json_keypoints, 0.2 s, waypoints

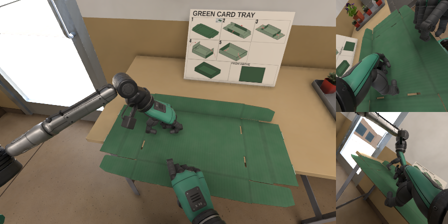R 302 42 829, 53 35 -77, 65 41 64, 26, tips 17 18 107, 16 76 108, 7 43 74, -10 40 66, -21 39 60. L 442 98 828, -1 8 -100, -22 97 8, 26, tips 16 -18 107, 16 -75 108, 6 -44 74, -10 -40 66, -21 -39 60. Base. Head 10 40. Camera 141 16 1281, 66 14 -74, 18 -98 -2
{"right": {"points": [238.4, -0.7, 921.6, 287.2, 32.1, 814.5, 317.2, 51.1, 843.9], "thumb": [16.7, 18.3, 106.6], "index": [16.2, 75.5, 107.6], "middle": [6.5, 43.2, 74.0], "ring": [-9.6, 40.2, 65.7], "little": [-21.1, 39.2, 59.7]}, "left": {"points": [443.7, 87.8, 947.9, 437.1, 120.2, 830.3, 447.2, 75.4, 826.4], "thumb": [16.0, -18.2, 106.8], "index": [16.5, -74.9, 107.7], "middle": [6.1, -43.6, 74.4], "ring": [-10.0, -40.0, 66.3], "little": [-20.9, -39.0, 59.7]}, "base": [0.0, 0.0, 0.000], "head": [0.179, 0.700]}

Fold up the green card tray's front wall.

{"right": {"points": [238.2, -0.4, 920.2, 287.2, 32.1, 813.0, 317.4, 51.2, 842.7], "thumb": [16.7, 18.4, 106.6], "index": [15.8, 75.9, 107.7], "middle": [6.6, 43.2, 74.1], "ring": [-9.7, 40.2, 65.7], "little": [-20.6, 39.3, 59.9]}, "left": {"points": [444.9, 87.2, 947.1, 438.1, 119.7, 829.5, 448.3, 74.9, 825.5], "thumb": [15.9, -18.1, 106.8], "index": [16.3, -74.3, 107.8], "middle": [6.0, -43.0, 74.0], "ring": [-10.6, -39.8, 65.8], "little": [-21.1, -39.1, 59.4]}, "head": [0.178, 0.698]}
